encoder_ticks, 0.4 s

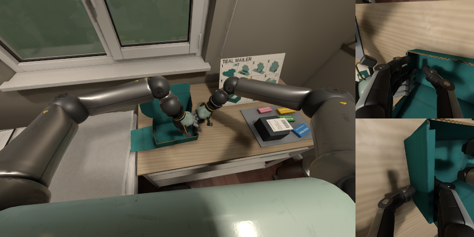R joints 74 45 -95 91 -55 12 39, 522 -137 31, -6 49 -87, -9 87 49, 5, tips 0 -7 142, 23 15 147, 0 16 146, -23 17 146. L joints 72 17 -82 104 -71 -17 87, 445 -100 106, 5 -40 -91, -12 91 -41, 29, tips 0 28 151, 23 -18 148, 0 -19 148, -23 -20 150. Torso joints 735. Base. Head -5 55. Camera 126 -7 671, 57 -5 -82, -9 -100 0
2888,2559,965,3084,1418,2181,2489,5,0,-7,142,23,15,147,0,16,146,-23,17,146,2864,2237,1111,3232,1235,1855,3043,29,0,28,151,23,-18,148,0,-19,148,-23,-20,150,735,0,0,2048,1991,2675

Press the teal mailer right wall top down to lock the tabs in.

2885,2557,964,3082,1419,2180,2490,0,0,-5,142,23,9,144,0,9,143,-23,7,142,2854,2214,1102,3196,1249,1844,3029,13,0,16,145,23,-14,146,0,-14,146,-23,-15,146,735,0,0,2048,1992,2674
